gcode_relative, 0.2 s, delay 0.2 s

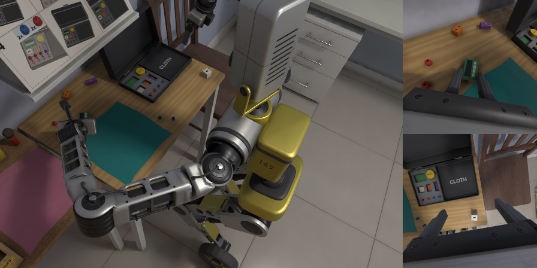R 387 -270 178, 24 0 -97, 1 -100 0, 110. L 552 194 25, 48 -56 -68, -76 -65 0, 33. Base. Camera -42 586 939, 20 -52 -83, -87 -48 9

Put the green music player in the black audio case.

T2 G91 G1 X-3.2 Y-37.8 Z5.8 A0.0 B0.0 C-7.7 S23.0
